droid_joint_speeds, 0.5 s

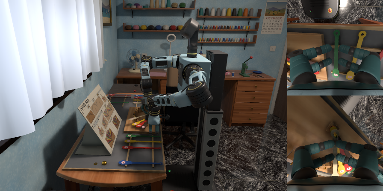R joints 88 11 -107 107 88 -67 -35, 321 55 66, -9 11 -99, -64 76 14, 1, tips 19 -9 109, 19 9 108, -19 9 108, -19 -9 108. L joints 94 88 -123 138 72 -64 -38, 294 265 45, 0 -14 -99, 0 99 -14, 13, tips 19 15 109, 19 -15 109, -19 -15 109, -19 15 109. Torso joints 684. Base. Camera 320 1376 662, 3 -95 -32, -100 -3 1

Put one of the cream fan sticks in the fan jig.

[-0.04, -0.02, -0.04, -0.04, -0.04, 0.04, -0.01, 1.00, 0.000, 0.000, 0.000, 0.000, 0.000, 0.000, 0.000, 0.002, 0.001, 0.000, 0.000, 0.000, 0.00, 0.00, 0.00, 0.00, 0.00, 0.00, 0.00, 0.88, 0.000, 0.000, 0.000, 0.000, 0.000, 0.000, 0.000, 0.000, 0.000, 0.000, 0.000, 0.000, 0.000, 0.000, 0.000, 0.000]
